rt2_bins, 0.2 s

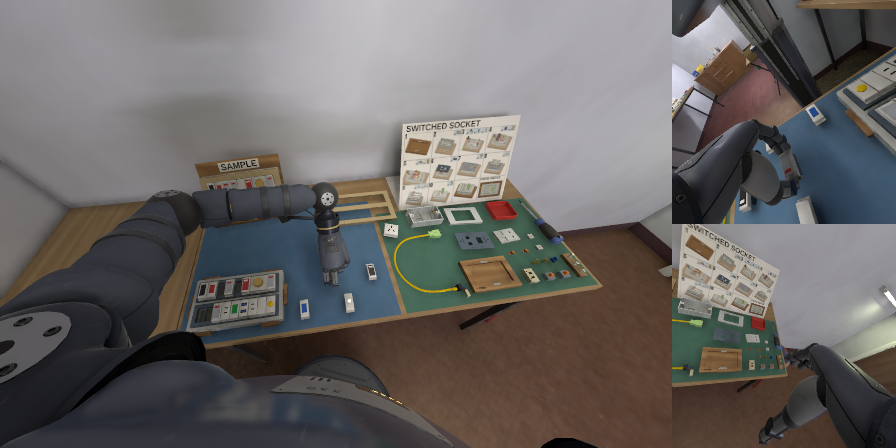R 360 -471 351, 0 0 -100, 97 -25 0, 96, tips 15 -12 123, 21 106 124, 4 106 125, -13 107 122, -28 104 102. L 387 100 62, 0 0 -100, 90 43 0, 41, tips 15 -19 124, 24 -75 125, 6 -75 125, -10 -40 59, -22 -40 53. Base. Camera 123 16 655, 58 14 -80, 23 -97 0

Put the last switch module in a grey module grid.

0 128 128 128 128 128 128 0 128 128 128 128 128 128 128 128 128 128 128 128 128 128 128 117 158 149 128 128 126 185 128 128 128 128 128 128 128 128 128 128 128 128 128 128 128 128 128 128
